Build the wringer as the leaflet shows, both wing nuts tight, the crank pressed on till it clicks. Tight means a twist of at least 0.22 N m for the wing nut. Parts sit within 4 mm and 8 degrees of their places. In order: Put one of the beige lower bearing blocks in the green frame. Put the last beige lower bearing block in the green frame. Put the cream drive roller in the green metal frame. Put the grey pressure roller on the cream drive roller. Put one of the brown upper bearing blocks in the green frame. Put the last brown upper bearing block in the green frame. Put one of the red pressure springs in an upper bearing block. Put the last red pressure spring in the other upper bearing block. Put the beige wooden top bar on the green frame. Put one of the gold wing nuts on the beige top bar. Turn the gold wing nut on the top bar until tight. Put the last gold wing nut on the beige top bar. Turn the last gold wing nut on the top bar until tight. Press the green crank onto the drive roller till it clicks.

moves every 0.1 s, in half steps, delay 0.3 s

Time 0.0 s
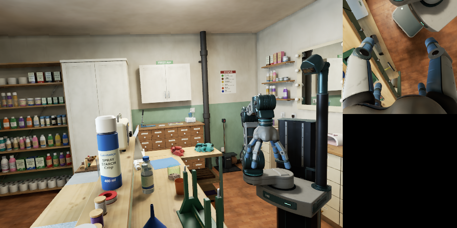C505 R603578467500600500558500418160t500407658i593500658m500593658r407500658e614534535

hold
R500494500
R500482500e500482500
R500466500e500464500
R500452500e500454500
R500444500e499456496
R500452500e501458498
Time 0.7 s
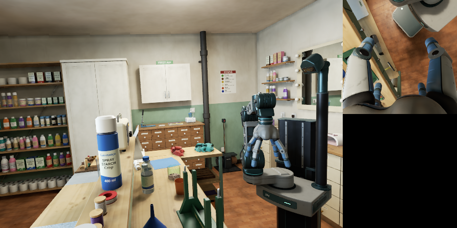C505 R603575467500600500558500418160t500407658i593500658m500593658r407500658e614533535

R500458500e500458500
R500458500e500458500
R500458500e500458500
R500468500e501458504
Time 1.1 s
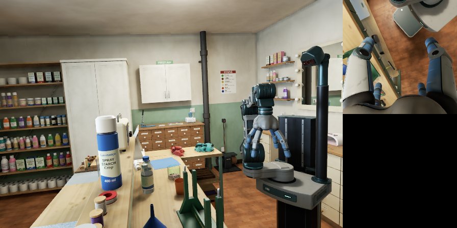C505 R604565467500600500558500418160t500407658i593500658m500593658r407500658e614523535

R500484500e501470504
hold
hold
hold
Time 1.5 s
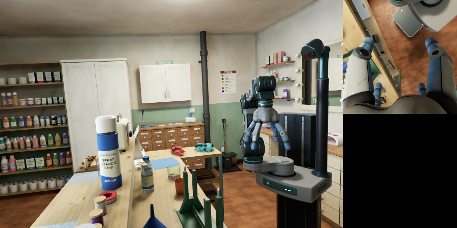C505 R604557467500600500558500418160t500407658i593500658m500593658r407500658e614514535

hold
hold
B500500498
B500500493
B500500487
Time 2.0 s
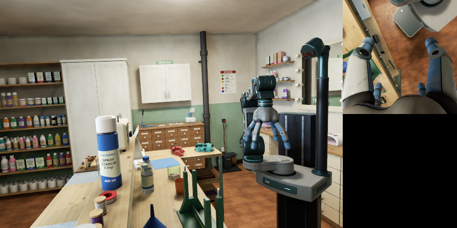C505 R604557467500600500558500418160t500407658i593500658m500593658r407500658e614513535

B500500480
B500500475
B500500470
B500500465
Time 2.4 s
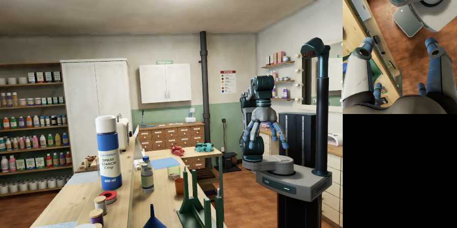C505 R602557469500600500556500417160t500407658i593500658m500593658r407500658e614513536

B500500459
R497500501 B500500454
B500500450
B500500445
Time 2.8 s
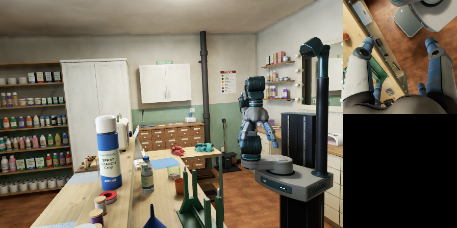C505 R595557475500600500547500412160t500407658i593500658m500593658r407500658e614513541

B500500441
B500500437
B500500433
B500500429
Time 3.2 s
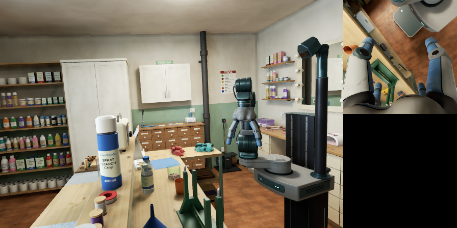C505 R586557487500600500533500406160t500407658i593500658m500593658r407500658e614513549

B500500426
B500500424
B500500421
B500500419
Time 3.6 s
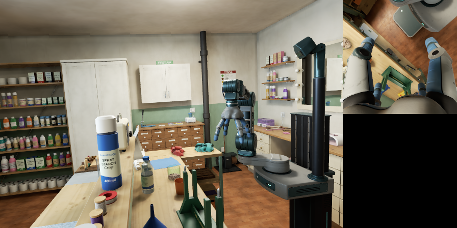C505 R576557505500600500513500401160t500407658i593500658m500593658r407500658e617513559

B500500417
B500500415
B500500414
B500500414
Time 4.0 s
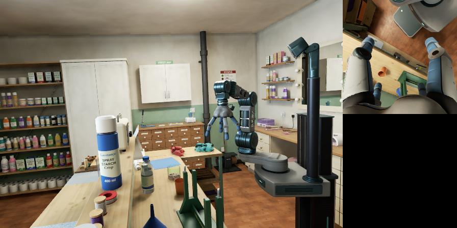C505 R571557528500600500489500401160t500407658i593500658m500593658r407500658e623513570

B500500414
B500500414
B500500414
B500500415
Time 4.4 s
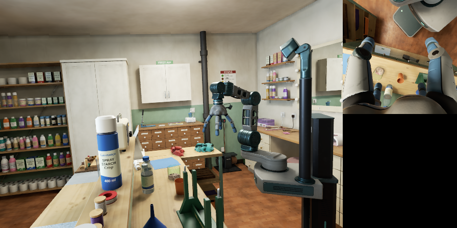C505 R571557553500600500464500407160t500407658i593500658m500593658r407500658e632513580

B500500417
B500500419
B500500421
B500500423
